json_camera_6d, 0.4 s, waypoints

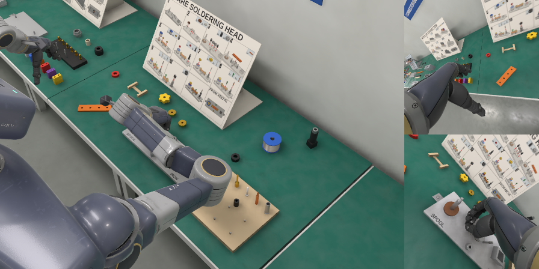R -147 -1 1419, 1 67 74, 54 -63 56, 5, tips 16 35 124, 24 54 125, 6 57 125, -10 43 56, -22 42 51. L -469 -200 1396, 1 67 74, -31 71 -63, 96, tips 15 12 123, 21 -106 124, 4 -106 125, -13 -107 122, -28 -104 102. Base. Camera 1097, 0 -67 -74
{"right": {"position": [-0.147, -0.001, 1.419], "rotation": [-0.845, -0.388, 0.369, 0.535, -0.629, 0.564], "gripper": 0.005, "thumb": [0.016, 0.035, 0.124], "index": [0.024, 0.054, 0.125], "middle": [0.006, 0.057, 0.125], "ring": [-0.010, 0.043, 0.056], "little": [-0.022, 0.042, 0.051]}, "left": {"position": [-0.469, -0.200, 1.396], "rotation": [0.952, 0.222, -0.211, -0.306, 0.711, -0.633], "gripper": 0.096, "thumb": [0.015, 0.012, 0.123], "index": [0.021, -0.106, 0.124], "middle": [0.004, -0.106, 0.125], "ring": [-0.013, -0.107, 0.122], "little": [-0.028, -0.104, 0.102]}, "base": [0.000, 0.000, 0.000]}

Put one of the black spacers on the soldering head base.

{"right": {"position": [-0.147, 0.003, 1.424], "rotation": [-0.845, -0.388, 0.368, 0.535, -0.629, 0.564], "gripper": 0.000, "thumb": [0.017, 0.048, 0.119], "index": [0.023, 0.049, 0.123], "middle": [0.006, 0.049, 0.121], "ring": [-0.010, 0.043, 0.056], "little": [-0.021, 0.041, 0.052]}, "left": {"position": [-0.468, -0.200, 1.396], "rotation": [0.951, 0.228, -0.210, -0.310, 0.713, -0.629], "gripper": 0.096, "thumb": [0.015, 0.012, 0.123], "index": [0.021, -0.106, 0.124], "middle": [0.004, -0.106, 0.125], "ring": [-0.013, -0.107, 0.122], "little": [-0.028, -0.104, 0.102]}, "base": [0.000, -0.001, 0.001]}
